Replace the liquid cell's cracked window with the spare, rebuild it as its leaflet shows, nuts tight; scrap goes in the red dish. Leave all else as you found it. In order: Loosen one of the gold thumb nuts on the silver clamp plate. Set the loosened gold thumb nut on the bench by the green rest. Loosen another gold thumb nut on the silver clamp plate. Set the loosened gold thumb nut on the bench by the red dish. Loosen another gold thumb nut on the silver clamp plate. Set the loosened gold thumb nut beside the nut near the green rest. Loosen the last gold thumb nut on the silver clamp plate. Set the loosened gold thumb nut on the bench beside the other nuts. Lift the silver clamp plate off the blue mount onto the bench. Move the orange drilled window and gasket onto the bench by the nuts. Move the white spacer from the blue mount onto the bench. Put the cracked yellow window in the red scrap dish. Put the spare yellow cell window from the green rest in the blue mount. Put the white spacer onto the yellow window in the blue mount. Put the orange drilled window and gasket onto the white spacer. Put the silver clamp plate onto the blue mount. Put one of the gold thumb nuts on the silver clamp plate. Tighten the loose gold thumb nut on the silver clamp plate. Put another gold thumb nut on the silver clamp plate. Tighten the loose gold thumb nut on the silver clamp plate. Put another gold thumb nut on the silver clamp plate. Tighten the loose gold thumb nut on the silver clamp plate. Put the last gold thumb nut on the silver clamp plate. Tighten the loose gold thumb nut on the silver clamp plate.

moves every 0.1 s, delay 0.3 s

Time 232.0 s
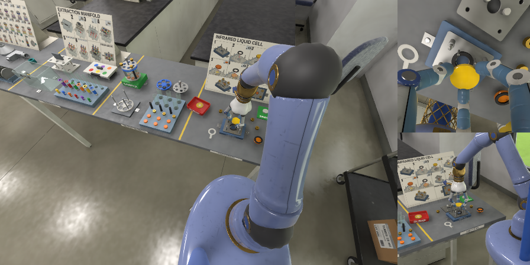C558 R548656365500600501595500468035t500476646i523513646m477513646e543542303

hold
hold
R500501500
R501503500
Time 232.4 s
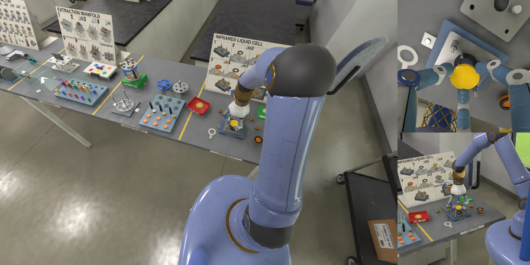C558 R547659365500600500595500468035t500476646i523513646m477513646e542543304

R501504500
R501505500
R500505500
R500504500
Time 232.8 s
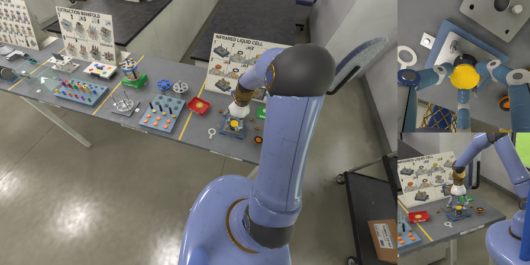C558 R547660365500600500595500468035t500476646i523513646m477513646e543543304

R500505499
R500505499
R500505500
R500505500
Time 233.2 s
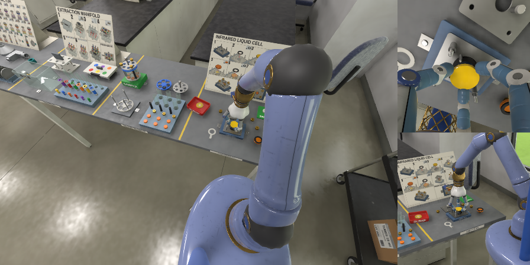C558 R548662365500600500595500468035t500476646i523513646m477513646e543544306

R500505500
R500505500
R500504500
Ri485494494m515494494
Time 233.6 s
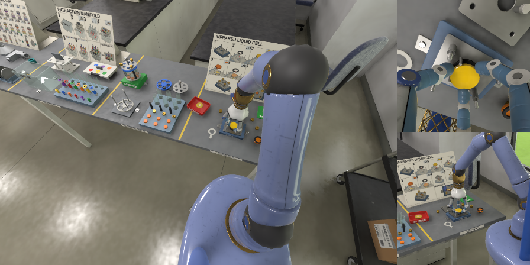C558 R547664365500600500595500468035t500476646i523513646m477513646e543545307

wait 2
R500500499t500505498i492497497m508497497
Rt500499500i500499500m500499500
Ri501500500m499500500
Rt500498500i501501500m498501500
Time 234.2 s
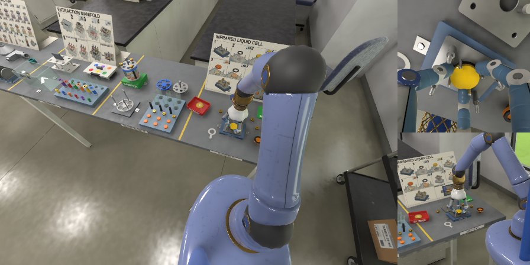C558 R547666365500600500595500468036t500476646i523513646m477513646e543546308

R500500500t500498500i501501500m498501500
Rt500497500i502502500m498501500
Rt500494500i504504500m496502500
Ri505504500m497502500
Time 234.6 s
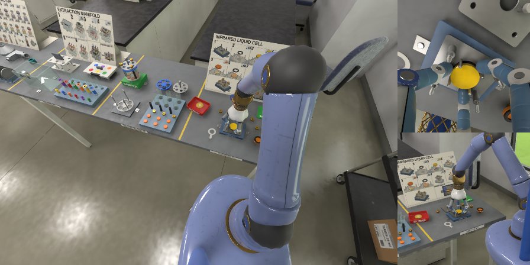C558 R547666365500600500595500468040t500474646i525513647m475514646e542546308

Rt500496500i504504500
Ri503503500
R500498500i502502500
R500496500
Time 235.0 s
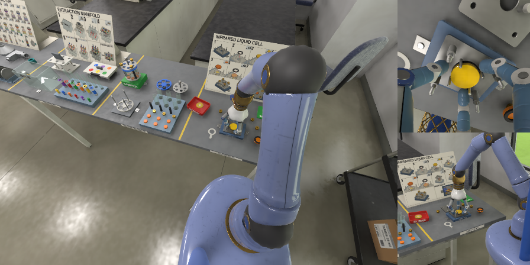C558 R547666365500600500595500468049t500468646i529516646m472516646e542546308

R500486500i499499500
R500472500i498498500
R500472500
R500486500
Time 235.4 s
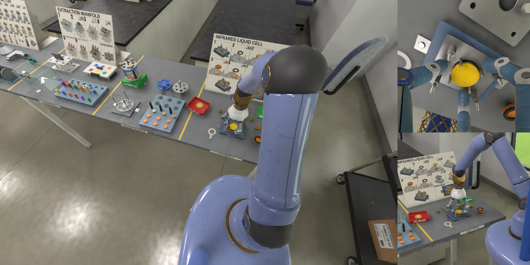C558 R547664365500600500595500468052t500467646i531519647m471516647e542545307

hold
hold
R485497492499508500500t500505500i496497500m505497500
R468494485499516500500t500511500i491495500m510495500e488492487
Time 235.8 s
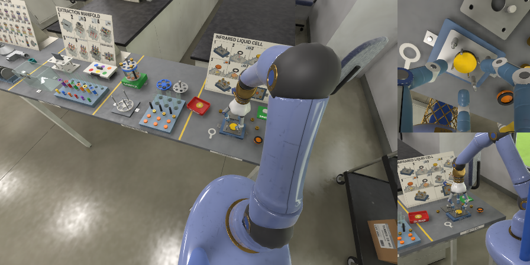C558 R547656365500600500595500468051t500467646i529517646m471516647e542542302

R455495479500521499500t500511500i490494500m510494500e483492484
R450500476500525499500t500512500i490494500m511494500
R450508476499525500500t500510500i490494500m509495500
R457515479499522500500t500503499i496498498m505497498
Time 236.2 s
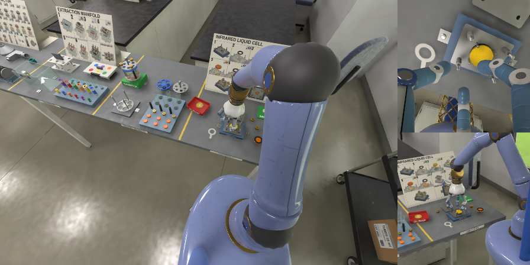C558 R538654361500600500588500453038t500474646i524514647m477513647e540540300

R475522488499513500500t500501500i498499500m502499500
R492524496t500501500i499500500m501499500
R500516500t500504499i495497499m504497499
R501505500t500501500i499500500m501499500
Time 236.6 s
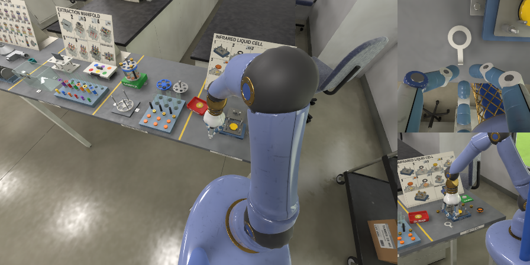C558 R518659351501600500567499426017t500484646i515508646m486508646e530539295

Rt500501500i499499500m502499500
Rt500503499i496498498m505498498
Rt500500501i499500500m501500500
Rt500503499i496498498m504498498
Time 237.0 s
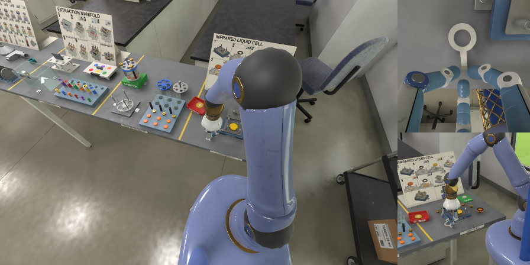C558 R517665351500600499566499425013t500486646i513507646m488507646e527541299

Rt500499501i501501502m497501502
Rm497501501
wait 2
R500507499501497500500
R501514498501494500500
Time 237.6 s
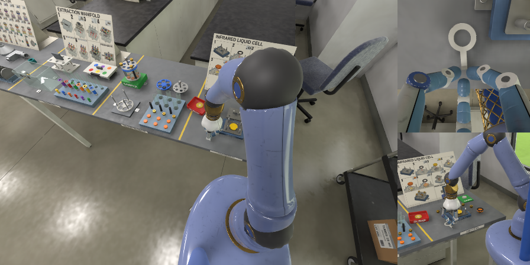C558 R517665351500600499566499425010t500487646i511507646m489506646e528541299

R501513498
R500509499
R500506500
R500504500
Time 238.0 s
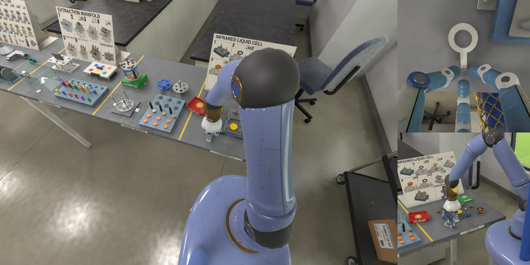C558 R517668351500600500570500428012t500486646i512507647m488507646e527542300

R500502500
hold
hold
Rt500505500i495497499m504498500
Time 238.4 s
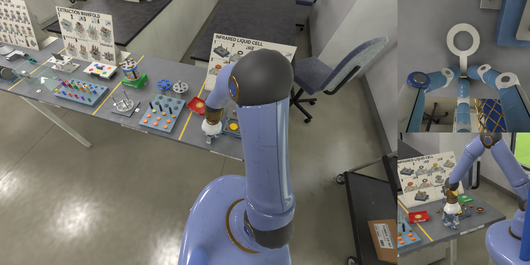C558 R517671350500600500570500429012t500486646i512507647m488507646e527544302

Ri495497500
Rt500505500
Rt500505500i496497500m504498500
Rt500501499i498499499m502499499
Rt500504497i494497496m506497496
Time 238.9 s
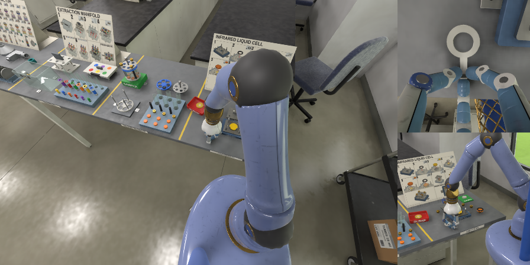C558 R517671350500600500570500429006t500490647i509506647m490506646e527544302

Rt500506496i491495494m509495494
hold
Rm508496496
Rt500505498i493496496m506497497
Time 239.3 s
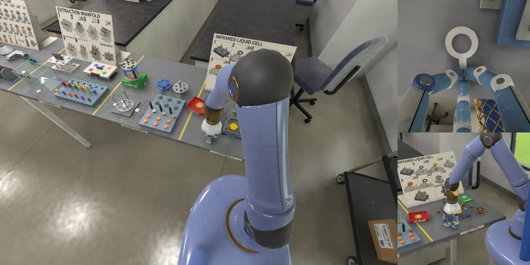C558 R517671350500600500570500429003t500491646i508505647m491505647e527544302

Rt500504498i494496496m505497497
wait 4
R500499500
R500497500
R501495500500499500500
R501494500
R500492500
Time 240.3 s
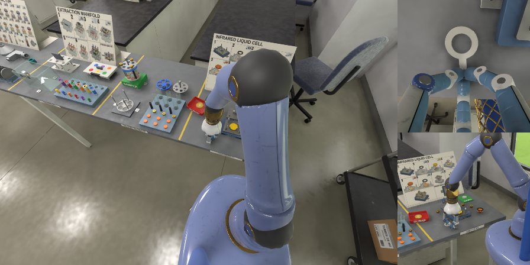C558 R517671350500600500570500429002t500492646i508505646m491505646e527544302

R499488500
R500482500
R501476501m506497497
R507471501i493495496
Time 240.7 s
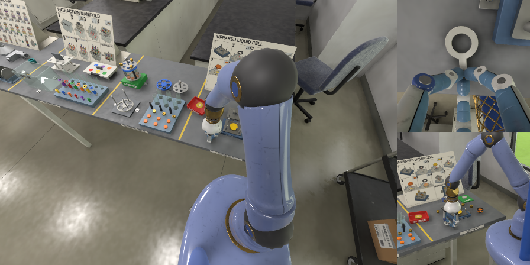C558 R518668350500600500571500429002t500492646i508505646m491505646e527543300

R515470502500501500500t500505498i492495496m507497497
R528481504500502500500t500506497i492495495m507496496
R539494506499503500500
R544500507499503500500
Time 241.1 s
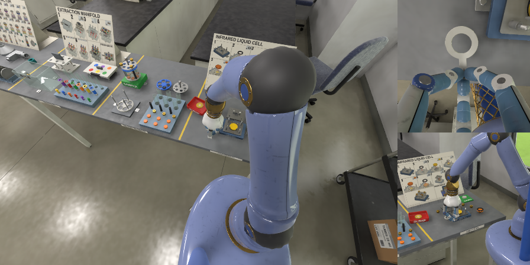C558 R519658351500600500571500429002t500492646i508505646m491505646e530538294

R543501506500503500500
R533506504
R520511503500501499500
R510512501
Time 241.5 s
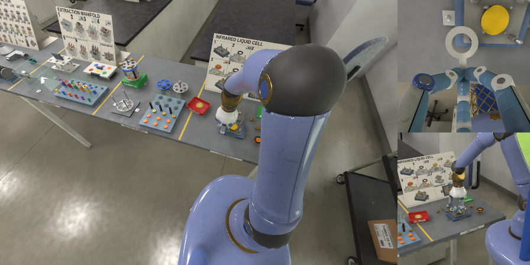C558 R534653353500600500568500427002t500492646i508505647m492505646e536537292

R503510500
hold
R500502500
R500500500
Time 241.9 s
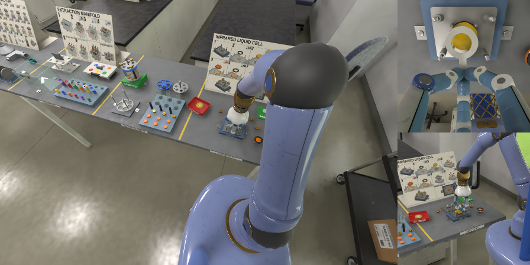C558 R545657354500600500566500425002t500492646i508505647m492505646e539538296

hold
hold
hold
R500501500500502500500
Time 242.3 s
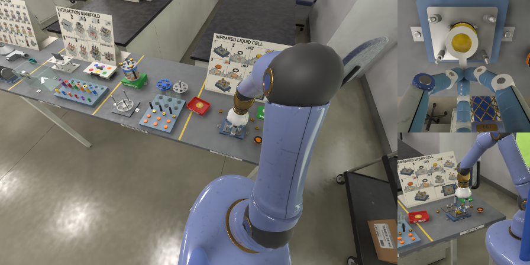C558 R545659354500600500566500425002t500492646i508505647m492505646e538539297

R500502500500505501500
R500503500500505501500
R500504500
R500504500i492494495m507497497
R500504499
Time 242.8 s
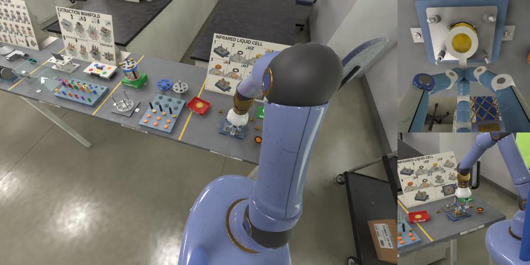C558 R544659354500600500564500423002t500492646i508505647m492505646e538539297

R500504499
R500505500t500505497i493496496m507496496
R500504500t500504498i494497497m505497497
R500503500i495497497m506497496
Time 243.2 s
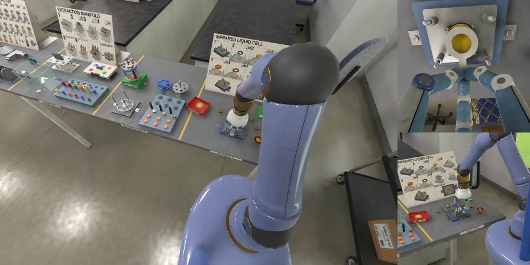C558 R544661354499600500562500422002t500492646i508505647m491505646e538540298

R500503500
Rm507497496
hold
hold
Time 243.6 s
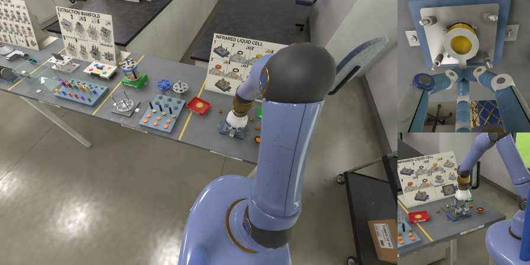C558 R544663354500600500562500422002t500492646i507504646m490505647e538540300

R500499501
R501499503
R501499502
hold
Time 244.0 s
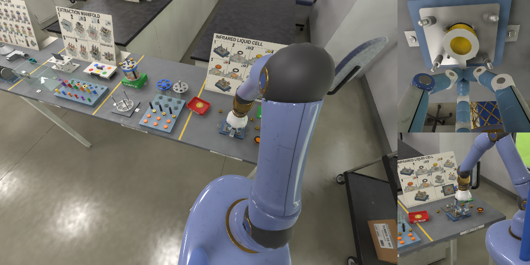C558 R544663354500600500562500422002t500492646i507504646m491505646e538540300

hold
hold
R500501500
hold
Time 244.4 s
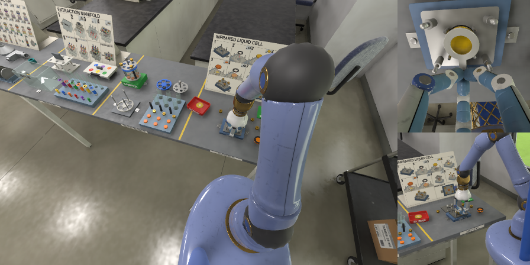C558 R545663354499600500562500422002t500492646i507504646m491505646e538540300

hold
Ri496498498
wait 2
Rt500497500i502501500m498501500
Rt500498499
Rm498501500
Rt500497501i502501500m498501500
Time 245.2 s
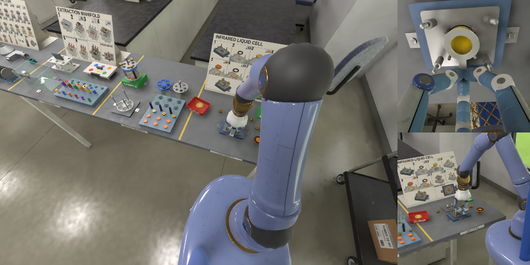C558 R545663354500600500562500422002t500492646i507504646m491505646e538541300

Rt500498501i502501500m498501500
Rm499501500
hold
Ri503502501
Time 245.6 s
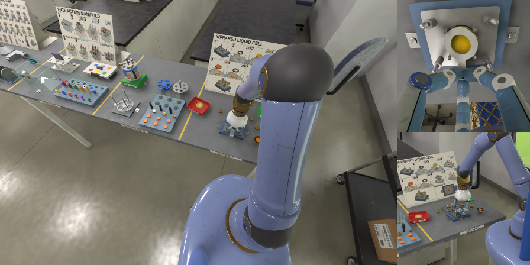C558 R545663354500600500562500422005t500489645i507504645m489506646e538541300

Ri504502502
Ri505502502
hold
Ri505502502
hold
R501498500
R501494500
R501487501i505502502
R500482501i505502502
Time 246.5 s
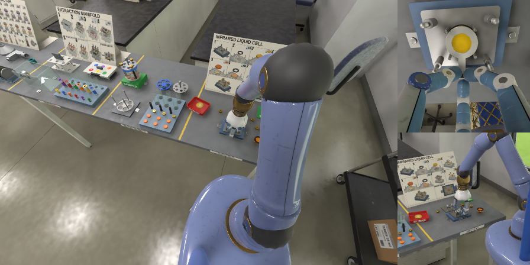C558 R545663354500600500562500422007t500488646i507504645m488507646e538541300

R500488499i501501501
R500496500i499500500
Rm499501500
R500500500
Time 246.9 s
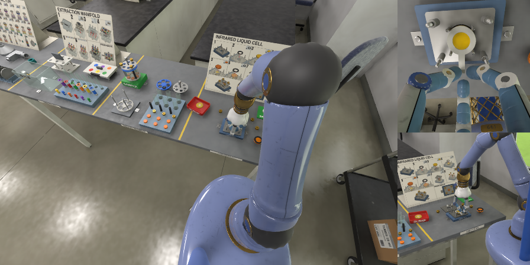C558 R545658355500600500562500422011t500488646i512507647m488507646e538539297

R502498499500499500500t500496500i502501500
R513493496500493500500t500490500i507504500m494504500
R527489493500486500500t500486500i512507500m490506500
R540492489500479500500t500483500i515509500m486509500
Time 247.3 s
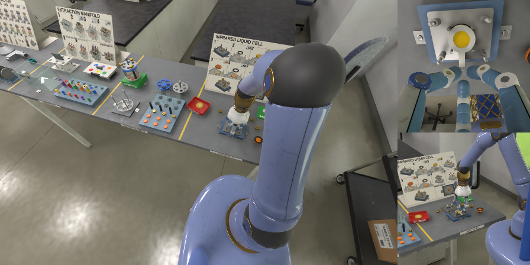C558 R545657354500600500562500422011t500488646i511507647m487507646e539538296

R549498487500473500500i512507500m489507500
R552502487500472500500
R549506487500474500500
R531513491500483499500
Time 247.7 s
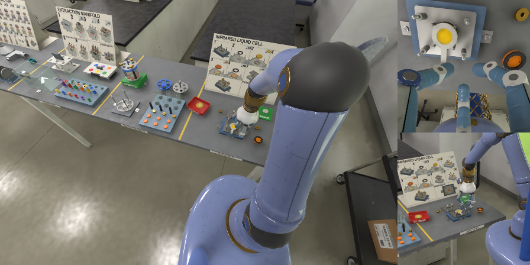C558 R556654351500600500577500436034t500474646i521512647m479512646e544536293

R513519496500493499500m499500500
R502513499
R500504500
hold
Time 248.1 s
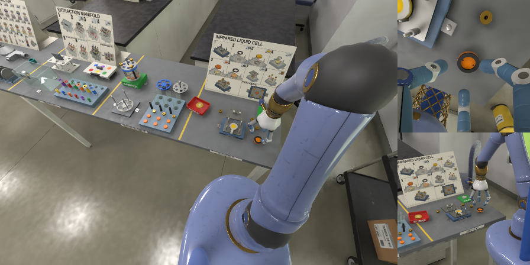C558 R575657346500600500594500467050t500467646i528517647m472517646e552537294

hold
R500510500500501500500
R499518500500502500500
R499517500
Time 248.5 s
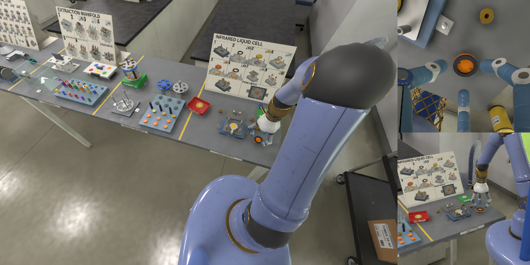C558 R576660346500600500595500468050t500467646i529517647m471517646e553538296

R500513500
R500508500
R500505500
hold
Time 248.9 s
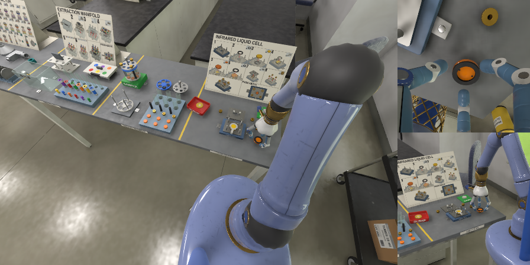C558 R575666346500600499594500467050t500467646i529517647m471517646e554541300

hold
R500500500
hold
Rt500502500i498498500m502499500
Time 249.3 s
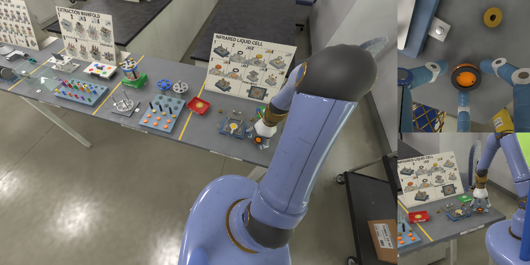C558 R575669346500600500594500467050t500467646i529517647m471517646e555542302

Rt500504500i496497500m504498500
Rt500504500
Rt500504500i495498500m504498500
Rt500504500i495498500m504498500
Rt500504500i495498500m504498500
Rt500504500i501500500m499500500
Rt500502499i496497498m503498499
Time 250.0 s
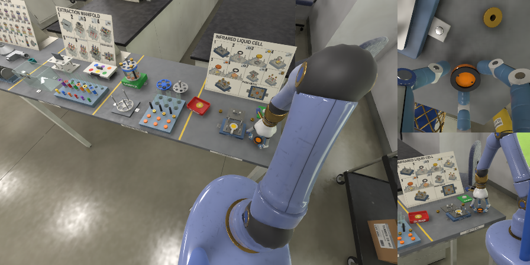C558 R575669346500600500594500467042t500471646i525514647m475515646e554542302

Rt500505498i491495496m508495497
Rt500507497i487493495m512493495
Rt500508497i489494495
Ri490494496
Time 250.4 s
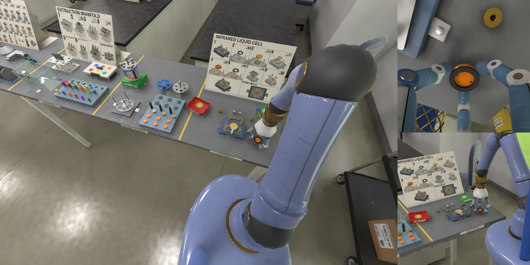C558 R575669346500600500594500467038t500474647i523513647m476514647e555542302

hold
hold
R500496500t500507497i491495496m510495496
R500491500i491496497m509495497
R500486499t500506498
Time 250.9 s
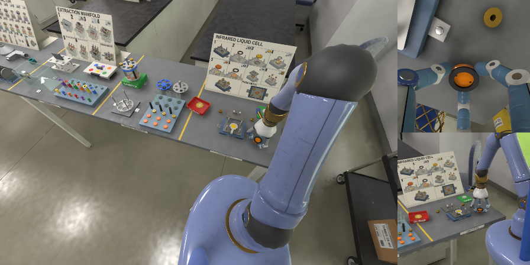C558 R575669346500600500594500467036t500474646i522512646m477513646e555542302

R500481500i492496497m508495497
R499473501
R495469503500500500500
R482477512
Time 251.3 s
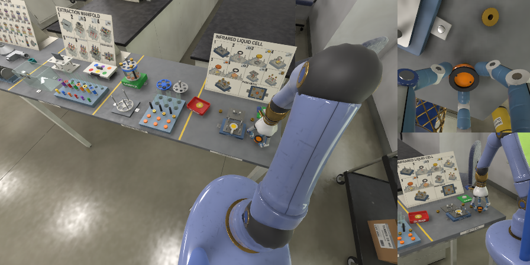C558 R575665346500600500594500467036t500474646i522513646m477514646e554540299

R470489521
R464497525500499500500e491504510
R463500525e491506512
R463500525
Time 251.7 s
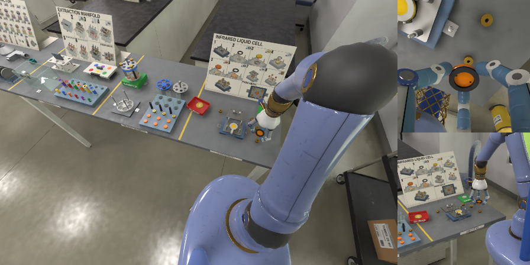C558 R572654348500600500594500467036t500474646i522513646m477513646e550536293

R464501523500499500500
R473506517
R483512511
R492512505
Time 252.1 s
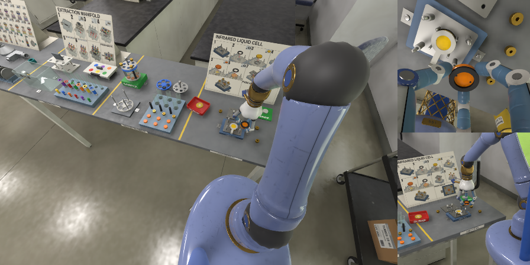C558 R556653360500600500594500467036t500474646i522513646m477513646e545539298

R498509501
R500505499
R501502500
hold
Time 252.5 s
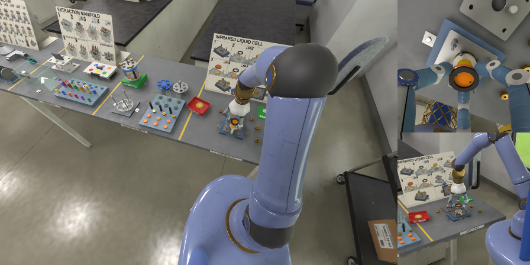C558 R547657365501600500595499468036t500474646i522513646m477513646e542542303

hold
hold
R500502499
R501504499
